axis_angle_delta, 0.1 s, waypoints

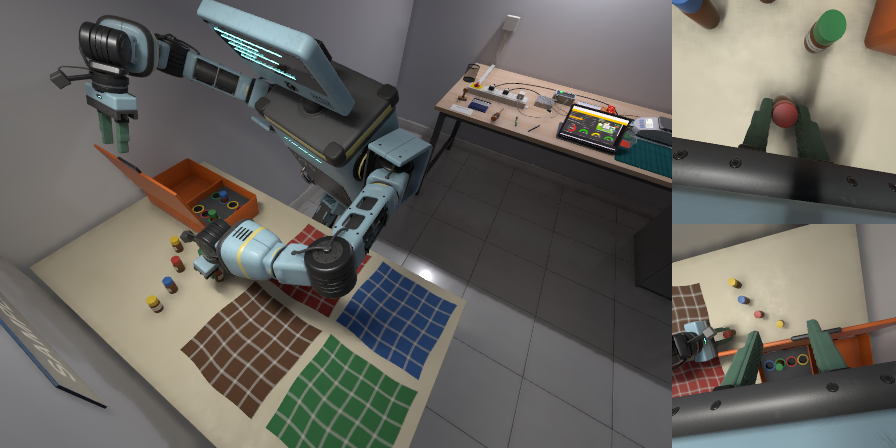R 564 -210 389, 36 8 -93, 23 -97 1, 50. L 514 17 50, 7 -29 -95, -97 -23 0, 26. Base. Camera 638 592 831, -49 -45 -74, -72 69 6

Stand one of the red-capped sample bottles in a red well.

right position: 0.0 0.0 0.0
left position: -0.3 0.8 3.3; rotation: 0.44 -0.71 -0.55 0.1; gripper: 2.2
base: 0.0 0.0 0.0
